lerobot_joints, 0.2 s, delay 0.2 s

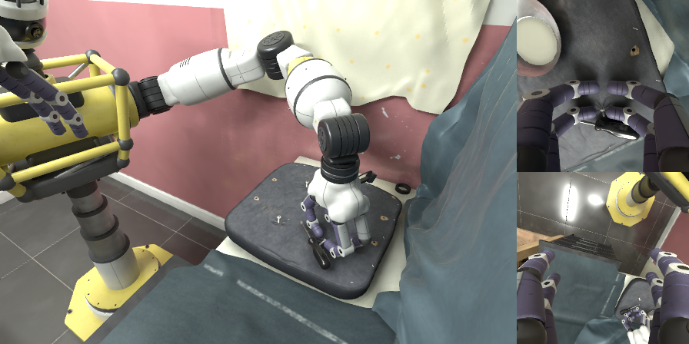R joints 119 20 -67 99 123 -115 -34, 479 -83 398, 0 0 -100, -58 81 0, 202, tips 29 -117 235, 29 116 235, -29 116 235, -29 -116 235. L joints 118 39 -122 78 -73 84 16, 833 475 61, 3 11 -99, 96 -27 0, 13, tips 29 19 211, 29 -19 211, -29 -25 210, -29 20 210. Torso joints 404. Camera 1106 -32 672, -62 53 -58, 65 76 0
{"right_j1.pos": 118.6, "right_j2.pos": 20.3, "right_j3.pos": -67.0, "right_j4.pos": 98.6, "right_j5.pos": 123.2, "right_j6.pos": -115.1, "right_j7.pos": -34.4, "right_grip.pos": 100, "right_thumb_x.pos": 29.5, "right_thumb_y.pos": -116.6, "right_thumb_z.pos": 234.6, "right_index_x.pos": 29.5, "right_index_y.pos": 116.4, "right_index_z.pos": 234.7, "right_middle_x.pos": -29.5, "right_middle_y.pos": 116.4, "right_middle_z.pos": 234.7, "right_ring_x.pos": -29.5, "right_ring_y.pos": -116.4, "right_ring_z.pos": 234.7, "left_j1.pos": 118.3, "left_j2.pos": 39.1, "left_j3.pos": -121.6, "left_j4.pos": 78.0, "left_j5.pos": -73.2, "left_j6.pos": 83.5, "left_j7.pos": 16.3, "left_grip.pos": 6, "left_thumb_x.pos": 29.5, "left_thumb_y.pos": 19.1, "left_thumb_z.pos": 210.7, "left_index_x.pos": 29.5, "left_index_y.pos": -19.2, "left_index_z.pos": 210.7, "left_middle_x.pos": -29.5, "left_middle_y.pos": -25.2, "left_middle_z.pos": 210.2, "left_ring_x.pos": -29.5, "left_ring_y.pos": 19.5, "left_ring_z.pos": 210.2, "t1.pos": 403.5}

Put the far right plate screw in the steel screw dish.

{"right_j1.pos": 118.6, "right_j2.pos": 20.3, "right_j3.pos": -67.0, "right_j4.pos": 98.5, "right_j5.pos": 123.2, "right_j6.pos": -115.1, "right_j7.pos": -34.4, "right_grip.pos": 100, "right_thumb_x.pos": 29.5, "right_thumb_y.pos": -116.6, "right_thumb_z.pos": 234.7, "right_index_x.pos": 29.5, "right_index_y.pos": 116.3, "right_index_z.pos": 234.7, "right_middle_x.pos": -29.5, "right_middle_y.pos": 116.3, "right_middle_z.pos": 234.7, "right_ring_x.pos": -29.5, "right_ring_y.pos": -116.3, "right_ring_z.pos": 234.7, "left_j1.pos": 118.3, "left_j2.pos": 39.0, "left_j3.pos": -121.7, "left_j4.pos": 78.1, "left_j5.pos": -73.3, "left_j6.pos": 83.4, "left_j7.pos": 16.5, "left_grip.pos": 0, "left_thumb_x.pos": 29.5, "left_thumb_y.pos": 13.3, "left_thumb_z.pos": 210.8, "left_index_x.pos": 29.5, "left_index_y.pos": -10.9, "left_index_z.pos": 210.7, "left_middle_x.pos": -29.5, "left_middle_y.pos": -24.8, "left_middle_z.pos": 211.0, "left_ring_x.pos": -29.5, "left_ring_y.pos": 11.3, "left_ring_z.pos": 211.2, "t1.pos": 403.5}
